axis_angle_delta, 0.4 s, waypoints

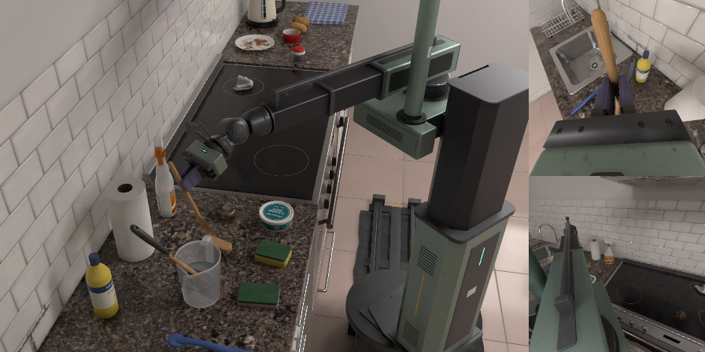R 14 902 360, -19 91 -37, 98 21 3, 11. Base. Camera -1032 1391 1206, 66 -46 -59, -58 -82 -1

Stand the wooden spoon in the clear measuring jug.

position: -6.5 3.0 0.4; rotation: 0.28 0.47 0.84 3.7; gripper: 0.0
base: 0.0 0.0 0.0
